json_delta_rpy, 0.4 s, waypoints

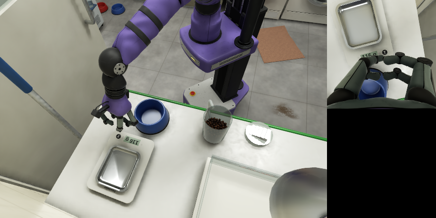R 620 349 980, 30 19 -94, 53 -85 0, 0, tips 0 -1 147, 18 11 109, -18 11 108, -18 -11 108. Camera 557 721 1602, -15 -50 -85, -90 42 -9

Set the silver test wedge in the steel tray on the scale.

{"arm": {"position": {"x": -71.5, "y": 34.8, "z": 89.8}, "rotation": {"roll": 1.5, "pitch": -1.6, "yaw": 9.9}, "thumb": {"thumb_x": 0.0, "thumb_y": 1.0, "thumb_z": 0.0}, "index": {"index_x": 0.0, "index_y": -0.1, "index_z": -0.1}, "middle": {"middle_x": 0.0, "middle_y": 0.3, "middle_z": 0.6}, "ring": {"ring_x": 0.0, "ring_y": -0.3, "ring_z": 0.6}}}
